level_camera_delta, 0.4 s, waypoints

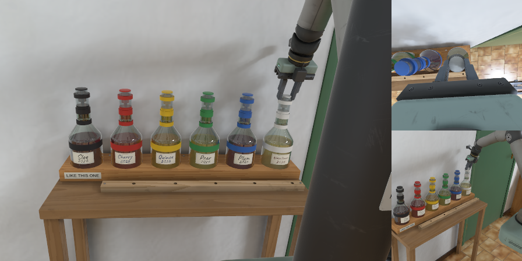R 306 204 909, -3 94 34, 99 0 10, 34. Base. Camera 1228, 2 35 94, 100 -6 0

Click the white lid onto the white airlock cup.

R500499498500500500513 B500500500
